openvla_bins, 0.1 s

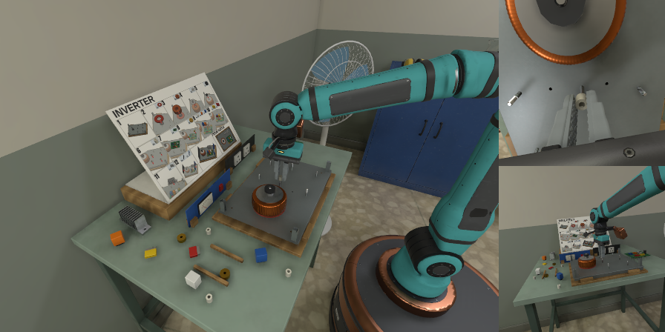R 101 32 792, 1 81 59, -93 -20 30, 13. Base. Camera 1385, -1 -82 -58

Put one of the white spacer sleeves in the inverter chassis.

128 130 129 128 128 128 21 128 128 128
